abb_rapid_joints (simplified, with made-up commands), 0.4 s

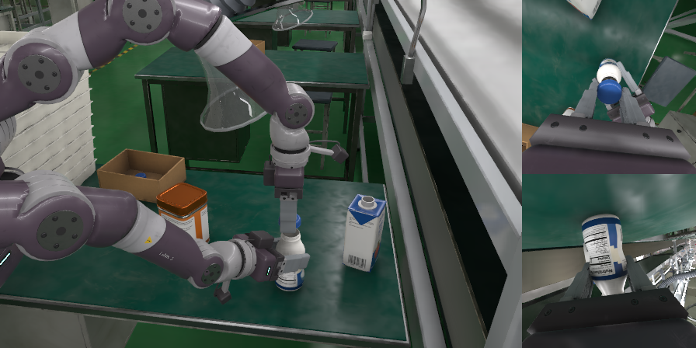R joints -49 81 18 41 0 -27 0, 536 353 76, 61 70 -38, -75 66 0, 57. L joints 19 54 -3 83 0 46 165, 530 351 158, 0 0 -100, 7 -100 0, 42. Torso joints 800. Camera 591 -374 653, -14 87 -48, 99 15 0
T_ROB_R: MoveAbsJ [-48.8,81.0,17.8,40.6,0.3,-27.3,-0.1], v10, fine, tool0;
T_ROB_R: g_MoveTo 57.5;
T_ROB_L: MoveAbsJ [18.9,54.1,-3.5,83.1,-0.1,46.0,164.9], v10, fine, tool0;
T_ROB_L: g_MoveTo 41.6;
Set_torso [800.4];

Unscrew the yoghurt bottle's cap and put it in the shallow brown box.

T_ROB_R: MoveAbsJ [-48.8,81.1,17.8,40.5,0.6,-27.7,-0.7], v10, fine, tool0;
T_ROB_R: g_MoveTo 84.5;
T_ROB_L: MoveAbsJ [25.8,40.4,0.1,98.9,1.7,39.5,162.6], v200, fine, tool0;
T_ROB_L: g_MoveTo 36.9;
